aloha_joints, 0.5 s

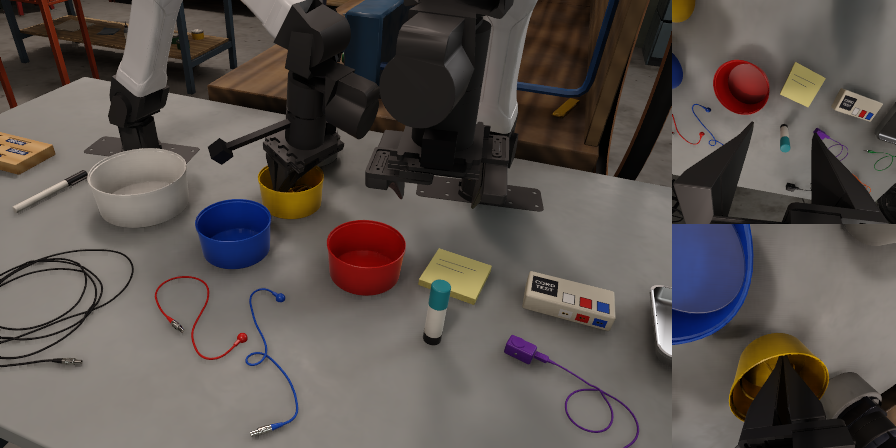R joints 72 27 95 70 81 -73, 171 -5 22, -22 -14 -97, -56 -79 24, 1. L joints 14 11 86 85 91 11, 322 230 149, -3 3 -100, 4 100 3, 75. Camera 828 221 456, -80 -16 -58, -21 98 2
[0.240, 0.198, 1.503, 1.475, 1.590, 0.196, 1.00, 1.255, 0.465, 1.661, 1.223, 1.408, -1.276, 0.01]

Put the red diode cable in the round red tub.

[0.240, 0.198, 1.503, 1.475, 1.590, 0.197, 0.23, 1.255, 0.474, 1.648, 1.232, 1.409, -1.276, 0.22]
